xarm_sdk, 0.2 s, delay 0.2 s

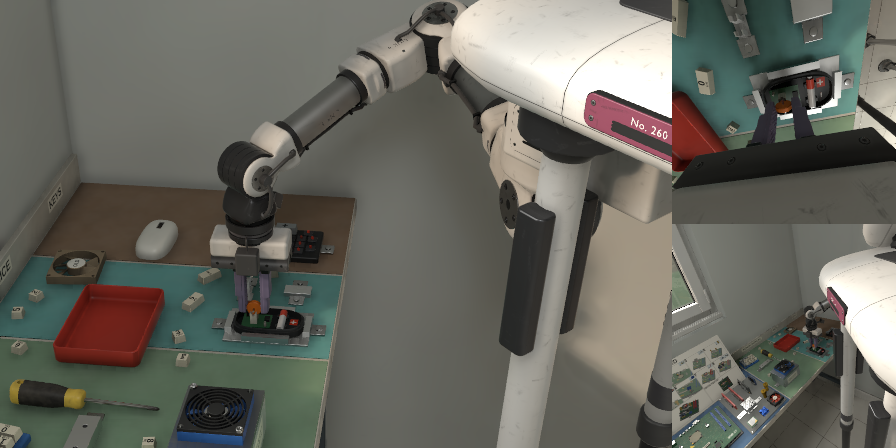R 582 221 47, -1 0 -100, -68 -73 1, 22. Base. Camera -424 853 901, 67 -53 -52, -61 -79 1
arm.set_servo_cartesian([581.5, 221.4, 46.9, 179.7, 0.3, -43.0])
arm.set_gripper_position(168)
base.move(0.0, 0.0, 0.0)

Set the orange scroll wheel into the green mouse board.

arm.set_servo_cartesian([581.9, 221.4, 38.4, 179.8, 0.2, -42.9])
arm.set_gripper_position(130)
